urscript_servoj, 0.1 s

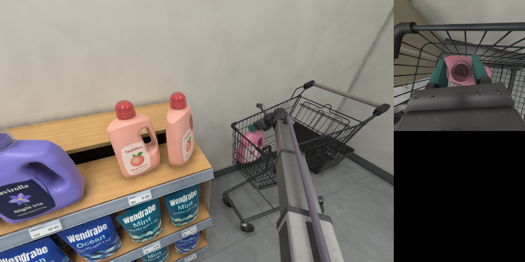R joints 5 211 211 41 -71 111, 941 30 785, 39 59 -71, 83 -55 0, 49. Torso joints 446. Base. Camera 43 189 1344, 80 17 -57, 21 -98 0
servoj([0.0946, 0.211, 0.211, 0.7218, -1.2325, 1.9322])
rq_move(122)
set_torso([0.446])
set_base([0.000, 0.000, 0.0000])

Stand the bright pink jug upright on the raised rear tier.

servoj([0.0974, 0.210, 0.210, 0.7195, -1.2337, 1.9300])
rq_move(149)
set_torso([0.472])
